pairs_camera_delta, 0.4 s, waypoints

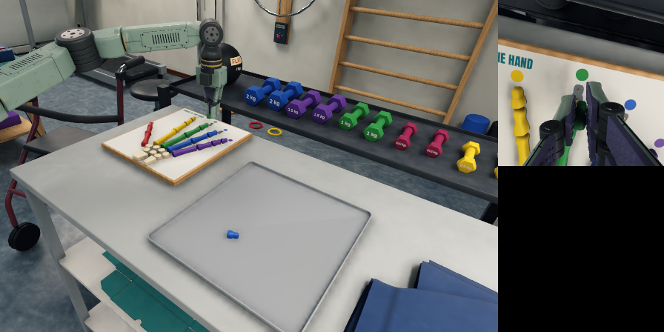R -123 -183 1063, -5 83 55, 92 25 -30, 9. Base. Camera 511, 5 -83 -55

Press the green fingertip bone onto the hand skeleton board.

position x=+0 y=+1 z=+8 rotation rx=+0.4 ry=+1.8 rz=+1.0 grip=-9 | base forward=+0 left=+0 turn_left=+0.0
